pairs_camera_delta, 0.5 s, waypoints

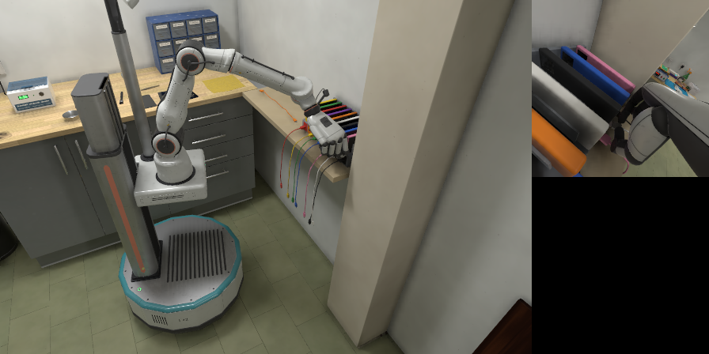R 269 -82 1403, 15 75 64, 61 44 -66, 1, tips 24 49 155, 26 80 156, 9 64 89, -15 61 80, -31 59 72. Base. Camera 1728, -1 -79 -61

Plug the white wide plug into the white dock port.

position x=+0 y=+0 z=+0 rotation rx=+0.0 ry=+2.2 rz=+1.8 grip=-1 thumb thumb_x=+2 thumb_y=+9 thumb_z=-4 index index_x=+1 index_y=-7 index_z=-3 middle middle_x=+0 middle_y=+0 middle_z=+0 ring ring_x=+0 ring_y=+0 ring_z=+0 little little_x=+1 little_y=+0 little_z=+0 | base forward=+0 left=+0 turn_left=+0.0
